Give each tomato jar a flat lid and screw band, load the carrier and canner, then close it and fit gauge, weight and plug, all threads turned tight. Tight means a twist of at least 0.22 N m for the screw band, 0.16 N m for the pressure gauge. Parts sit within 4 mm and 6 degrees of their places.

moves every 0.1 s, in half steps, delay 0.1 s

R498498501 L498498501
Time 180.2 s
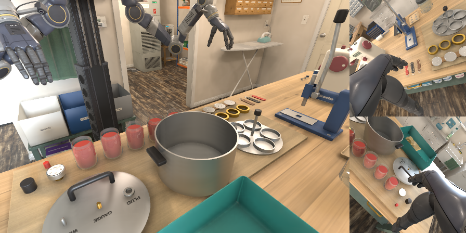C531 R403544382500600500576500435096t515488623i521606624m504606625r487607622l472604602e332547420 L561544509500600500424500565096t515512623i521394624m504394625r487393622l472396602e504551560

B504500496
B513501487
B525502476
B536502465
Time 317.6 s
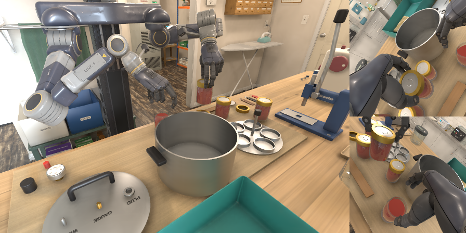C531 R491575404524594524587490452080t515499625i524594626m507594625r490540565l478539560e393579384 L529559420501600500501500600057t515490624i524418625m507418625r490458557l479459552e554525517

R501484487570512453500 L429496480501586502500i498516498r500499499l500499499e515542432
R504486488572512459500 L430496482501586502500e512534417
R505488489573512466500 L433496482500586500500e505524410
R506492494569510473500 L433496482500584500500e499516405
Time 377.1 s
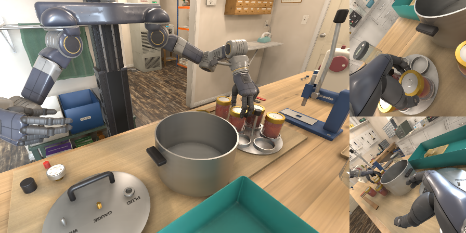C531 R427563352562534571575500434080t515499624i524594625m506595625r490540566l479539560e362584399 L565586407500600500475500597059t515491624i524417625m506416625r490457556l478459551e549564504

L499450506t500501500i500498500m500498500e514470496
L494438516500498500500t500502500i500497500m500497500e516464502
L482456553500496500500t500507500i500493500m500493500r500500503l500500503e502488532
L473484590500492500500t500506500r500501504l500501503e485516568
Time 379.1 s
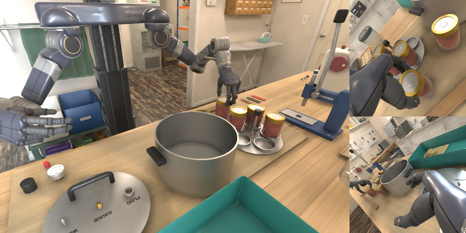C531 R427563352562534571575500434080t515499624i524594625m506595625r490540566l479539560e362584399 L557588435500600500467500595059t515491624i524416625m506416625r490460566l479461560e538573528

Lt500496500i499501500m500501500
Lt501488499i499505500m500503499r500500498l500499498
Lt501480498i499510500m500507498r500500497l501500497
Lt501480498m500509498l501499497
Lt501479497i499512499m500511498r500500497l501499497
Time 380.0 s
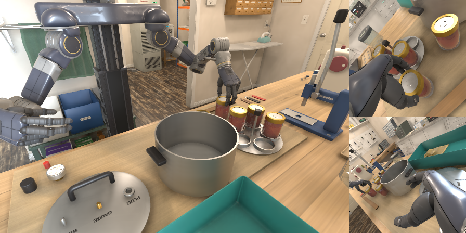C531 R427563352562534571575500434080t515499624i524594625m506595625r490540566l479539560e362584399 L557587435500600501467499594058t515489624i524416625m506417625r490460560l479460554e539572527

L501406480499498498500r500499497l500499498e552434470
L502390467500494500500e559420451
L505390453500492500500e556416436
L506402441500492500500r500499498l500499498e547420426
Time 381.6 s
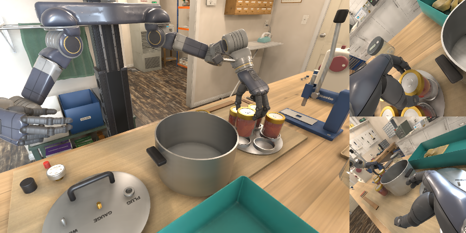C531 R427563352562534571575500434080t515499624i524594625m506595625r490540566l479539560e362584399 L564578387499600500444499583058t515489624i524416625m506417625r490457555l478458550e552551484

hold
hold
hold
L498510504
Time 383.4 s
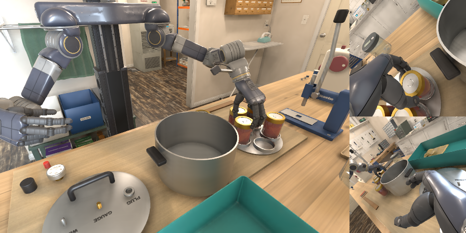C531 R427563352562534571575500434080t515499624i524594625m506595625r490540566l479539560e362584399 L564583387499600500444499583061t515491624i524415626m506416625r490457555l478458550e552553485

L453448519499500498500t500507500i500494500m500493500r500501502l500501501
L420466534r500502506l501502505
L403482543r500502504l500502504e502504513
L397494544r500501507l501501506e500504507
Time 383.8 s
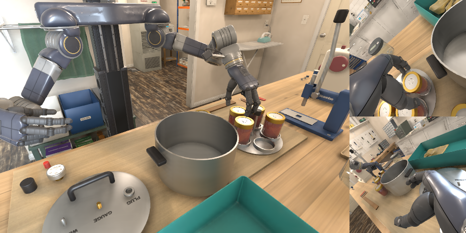C531 R427563352562534571575500434080t515499624i524594625m506595625r490540566l479539560e362584399 L551573392501600500444501583073t515497624i524409626m506409625r490458559l478460554e553551487

L401510542m501500500r500501505e498514504
L412522537500502500500r500501505l501500504e494520499
L437532528r500500502
L463532517r500500501
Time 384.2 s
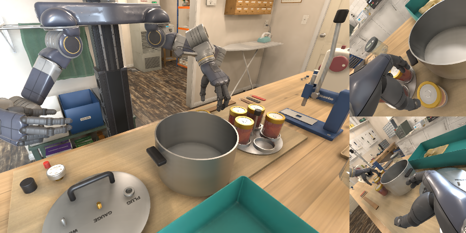C531 R427563352562534571575500434080t515499624i524594625m506595625r490540566l479539560e362584399 L531576400501600499444501583074t515498624i524409626m507409625r490460565l479461559e552555487

L484522508
hold
hold
hold
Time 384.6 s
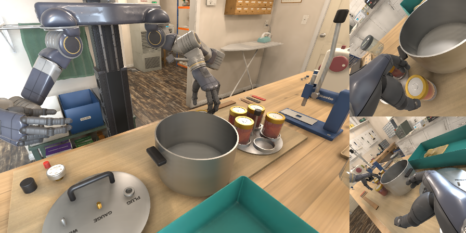C531 R427563352562534571575500434080t515499624i524594625m506595625r490540566l479539560e362584399 L528580402501600500444501583074t515498624i524409626m507409625r490460566l479461559e551557488

hold
hold
L501500502
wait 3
L500514507501500502500
L502528511501498502500
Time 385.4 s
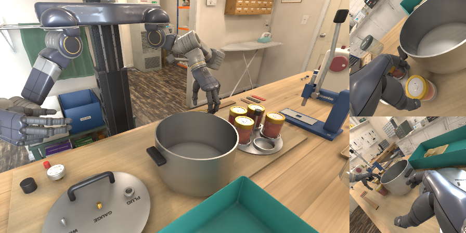C531 R427563352562534571575500434080t515499624i524594625m506595625r490540566l479539560e362584399 L528581402500600500444500583074t515498624i524409626m507409625r490460566l479461559e551557488

L502532511
L500530507t500495500i499504500m500504500
L499522503t500488500i499511500m500512500
L498516501t500488500i500511500m500512500
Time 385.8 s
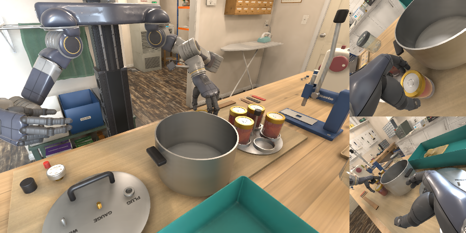C531 R427563352562534571575500434080t515499624i524594625m506595625r490540566l479539560e362584399 L528588403500600500444500583065t515493624i524414626m507414625r490460566l479461559e550562491

Lt500489500i500506500m500512500
L499504503t500496500i500501500m500501500
Lt501488500i499504500m500504499r500500498l500500498
Lt502480498i499508499m499507498r500500497
Lt502479497i499509499m499509498l501500497
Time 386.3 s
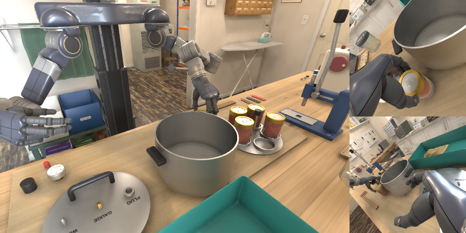C531 R427563352562534571575500434080t515499624i524594625m506595625r490540566l479539560e362584399 L529588403500600500444500583058t515490625i523416625m506417625r490460564l479461558e550562491

Lt502478497i499511499m500511498r500500497
Lr500500497l501499498
L499496503l500500498
L503470501t501479497r500500497l500500498e509476492
L511438498e513460484
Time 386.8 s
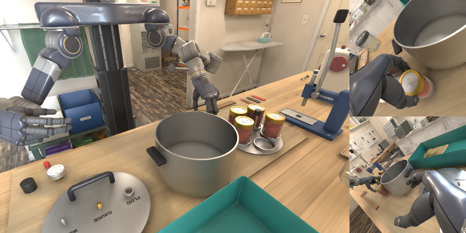C531 R427563352562534571575500434080t515499624i524594625m506595625r490540566l479539560e362584399 L529588403500600501444499583058t515489624i523416625m506417625r490460561l479460555e550560490

L526408492r500499497l500499498e516448480
L539394486500498500500e514438471
L548390482e513434472
L553398479500498500500r500499498l500499498e510438479
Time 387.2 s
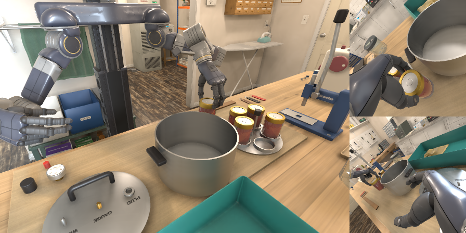C531 R427563352562534571575500434080t515499624i524594625m506595625r490540566l479539560e362584399 L535568400500600501443499582058t515489624i523416625m506417625r490459558l478459553e553548485

L570420472498496501500e505448482
L588448466e501466483
L600474462500496500500r500498499e499474484
L606488461499494498500
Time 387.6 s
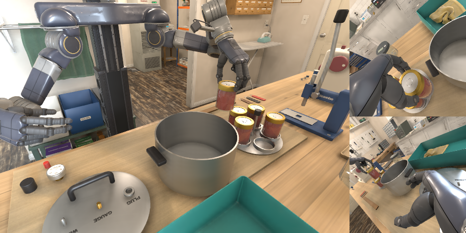C531 R427563352562534571575500434080t515499624i524594625m506595625r490540566l479539560e362584399 L552554393499600500441499581058t515489624i523416625m506417625r490458556l478458551e554538481

L608496459499494498500
L605502459499494498500
L592528465
L573556473498496497500
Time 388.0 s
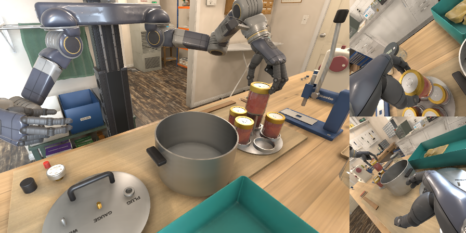C531 R427563352562534571575500434080t515499624i524594625m506595625r490540566l479539560e362584399 L575554383498600501438498579058t515489624i523416625m506417625r490457556l478458551e552536474

L542584487e494538494
L513596498e498548511
L499582503e498544511
L497556502e496532505
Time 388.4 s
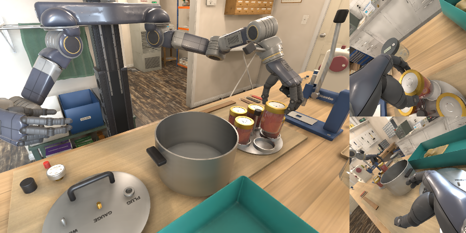C531 R427563352562534571575500434080t515499624i524594625m506595625r490540566l479539560e362584399 L583575380499600500437499578058t515489624i523416625m506417625r490457556l478458551e551545475

L497528502
hold
hold
hold
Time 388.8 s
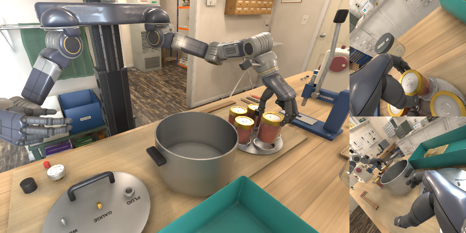C531 R427563352562534571575500434080t515499624i524594625m506595625r490540566l479539560e362584399 L583579380500600500437500578058t515489624i523416625m506417625r490457556l478458551e551547476

hold
hold
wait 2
L497508502
L497522502
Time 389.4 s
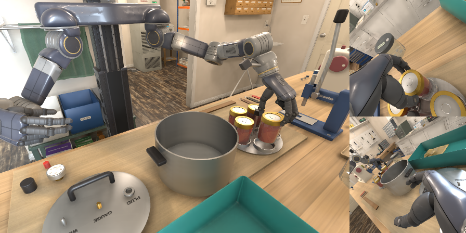C531 R427563352562534571575500434080t515499624i524594625m506595625r490540566l479539560e362584399 L583579380500600500437500578058t515489624i523416625m506417625r490457556l478458551e551548476

L499528503
L501524504
L499520503
L497512502
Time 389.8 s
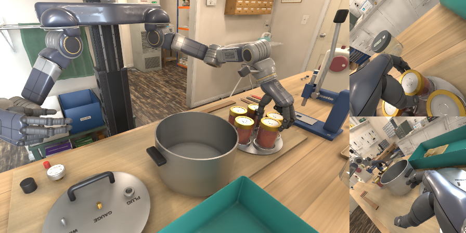C531 R427563352562534571575500434080t515499624i524594625m506595625r490540566l479539560e362584399 L583585380500600500437500578058t515489624i523416625m506417625r490457556l478458551e550551476

L498504504
L499498503
hold
hold
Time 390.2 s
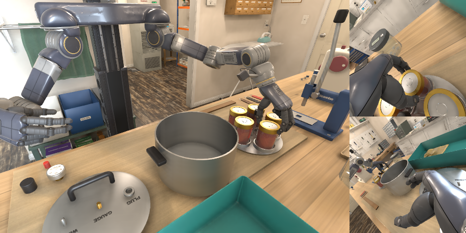C531 R427563352562534571575500434080t515499624i524594625m506595625r490540566l479539560e362584399 L583587380500600500437500578058t515489624i523416625m506417625r490457556l478458551e550552476

hold
L498498504t500484499i499508500m500508499
L498496504500498500500t500495500i500503500m500503500
L499486503t500501500i500499500m500499500
L499472503t500502500i500498500m500498500
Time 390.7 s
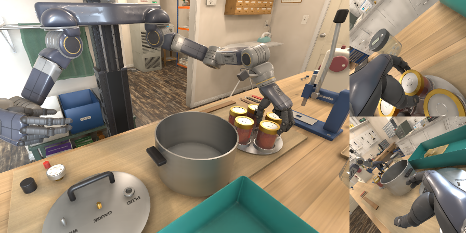C531 R427563352562534571575500434080t515499624i524594625m506595625r490540566l479539560e362584399 L583587380500600500436500577059t515490625i524416625m506417626r490457556l478458551e550551476

L498456501t500503500i500496500m500497500
L497446507500504500500t500504500i500496500m500496500e507468496
L492444527500520500500i500498500r500501502l500501501
L486450550500538500500t500495500i500505500m500505500r500503510l501503509
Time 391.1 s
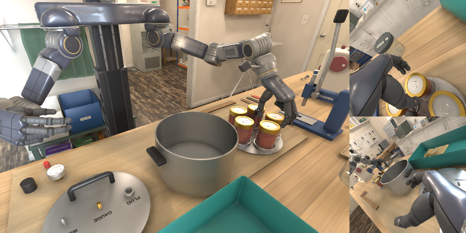C531 R427563352562534571575500434080t515499624i524594625m506595625r490540566l479539560e362584399 L583577381500600500439500579067t515494625i524412625m507413626r490457556l478458551e552546478

L482474570501550502500t500488500i500512500m500512500r500503510l501502509
L479498574501554502500i500512500m500512500
L485518553500540500500t500489500i500511500
L490528528500522500500t500497500i500505500m500506500
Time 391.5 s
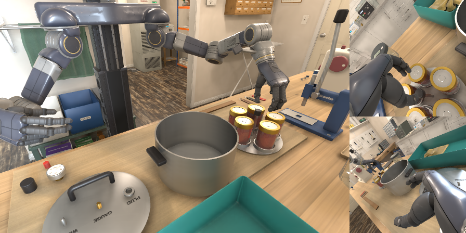C531 R427563352562534571575500434080t515499624i524594625m506595625r490540566l479539560e362584399 L579573395500600500470500595045t515484625i524424625m506424626r490460566l479461560e553551490

L495520511501510502500t500498500i500504500
Li500501500m500501500
L498500501t500494499i500504499m500502499r500500499l500500499
Lt500497500i500501500m500501500r499500500l500501500
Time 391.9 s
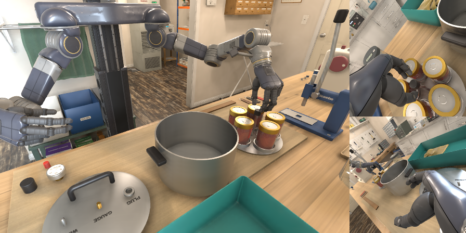C531 R427563352562534571575500434080t515499624i524594625m506595625r490540566l479539560e362584399 L578576397500600500477500597037t515481625i524428625m506428626r490460566l479461560e553553491

Lt500495499i500503500m500503499l500500499
Lt500501500i500499500m500499500r500500501l500500501
L499500503t500501500m500499500
Li500498500
hold
Ll500500499
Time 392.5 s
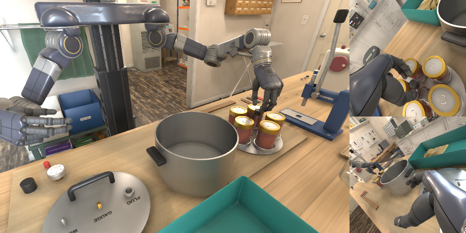C531 R427563352562534571575500434080t515499624i524594625m506595625r490540566l479539560e362584399 L578576397500600501477499597034t515478624i524429625m506429625r490460566l478461560e553553491

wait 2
L501514502
L501530502e496512505
L501534502498500501500e496514505
L501530502t500496500i500503500m500504500
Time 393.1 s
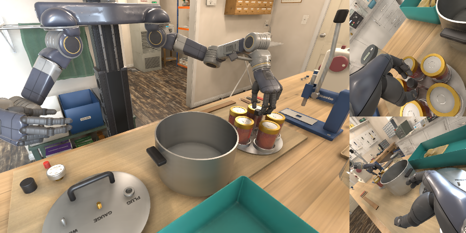C531 R427563352562534571575500434080t515499624i524594625m506595625r490540566l479539560e362584399 L578581397500600500477500597034t515478624i524429625m506429625r490460566l478461559e552556492

L499522503t500488500i500511500m500512500
L499514503i500511500m500512500
Lt500490500i500511500m500507500
L498500501t501496498i500500499m500500499r500500499
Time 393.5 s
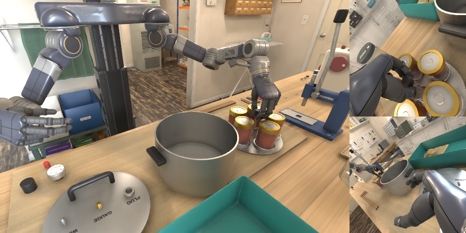C531 R427563352562534571575500434080t515499624i524594625m506595625r490540566l479539560e362584399 L579585397499600500477500597014t515468625i524439626m506440625r490460566l478461559e552558493

L498498501t502489496i499503498m499502498r500500497l501500498
Lt502481492i498506496m499506496
Li498507497r500500497l501499497
L499496498499500498500t502482493i499510497m500507497r500500497
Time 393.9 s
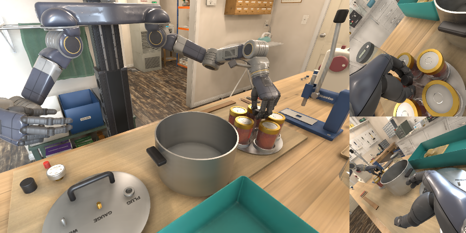C531 R427563352562534571575500434080t515499624i524594625m506595625r490540566l479539560e362584399 L579586397499600500477500597009t515465623i523439624m506442623r490460563l479461557e551558493

L499494498t502483494m500506498r500500497l501500498
Lm500504499r500500497l500500498
Lt502483494i498510497r500500497l500500498
L499490498t502482494i498510497m500503499l500500498
L497480499i498511497r500499497l500499498
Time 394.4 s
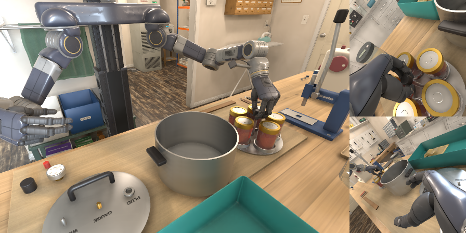C531 R427563352562534571575500434080t515499624i524594625m506595625r490540566l479539560e362584399 L579586397500600500476500597006t515464623i524440624m506445622r490460559l479460554e551558493

L497468499
L498448497i497513495m500504498l500499498
L495424496t502482493i497512496m500506497r500499499
L490396499e515444483
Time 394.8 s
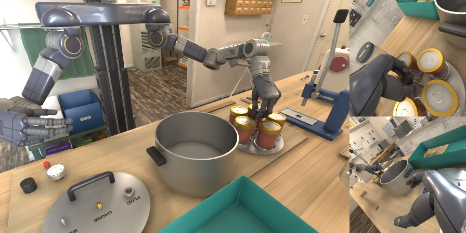C531 R428563351562534571575500434080t515499624i524594625m506595625r490540566l479539560e362584399 L579582396499600501476499597008t515464623i525438626m506444624r490459557l478459552e552555492

L484368498e514430478
L482360495r499499499l500499500e512420468
L476370489e507420464
L460392479
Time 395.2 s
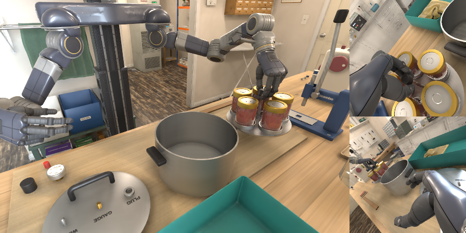C531 R427563352562534571575500434080t515499624i524594625m506595625r490540566l479539560e362584399 L577559395500600500477500597007t515463623i524438626m506444624r490458556l478458551e555540487

L440410463
L420440452
L407464447e486474447
L403480445499498498500e484486451
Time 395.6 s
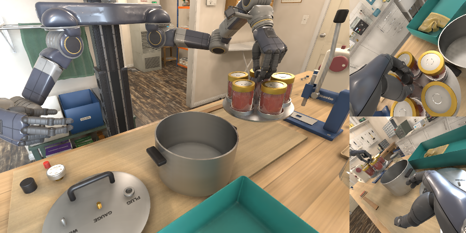C531 R427563352562534571575500434080t515499624i524594625m506595625r490540566l479539560e362584399 L563546387499600500477499597007t514463623i524438626m506445624r490458556l478458551e553533478

L406482445e481490446
L406484445e474490443
L407484447e469476436
L408484446497500499500e466476438
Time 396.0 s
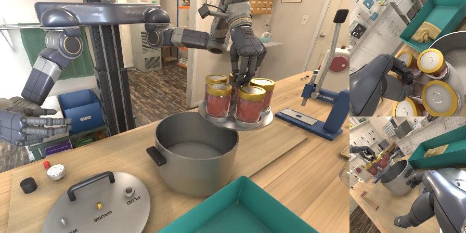C531 R427563352562534571575500434080t515499624i524594625m506595625r490540566l479539560e362584399 L542546374500600501476499597007t515463623i525437626m506445624r490458556l478458551e548531465

L408482446e461478437
Re501500494 L416484453e461488442
L428486461e462490451
L449492474e470488462
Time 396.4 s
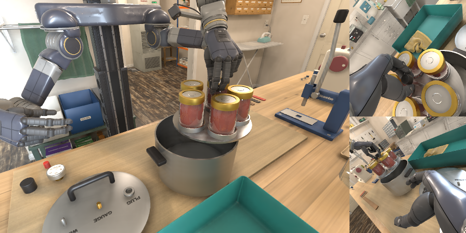C531 R427563351562534571575500434080t515499624i524594625m506595625r490540566l479539560e362584399 L523546361500600500476500597007t515463623i524438626m506444624r490458556l478458551e540528453

L469496487e481492479
L487494499e489496488
Le498500497
hold
